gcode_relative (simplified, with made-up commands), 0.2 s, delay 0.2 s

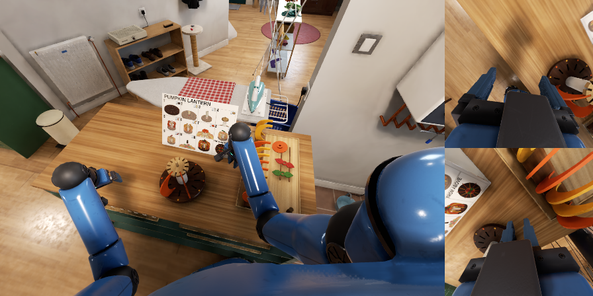R 515 -204 1034, 9 2 -100, -88 -47 -9, 22. L 536 313 1089, 37 7 -93, 20 -98 0, 94. Base. Camera 101 -22 1740, 58 -18 -80, -30 -95 0

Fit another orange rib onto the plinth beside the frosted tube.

T1 G91 G1 X27.8 Y-49.6 Z7.0 A0.8 B1.9 C-16.4 S21.6
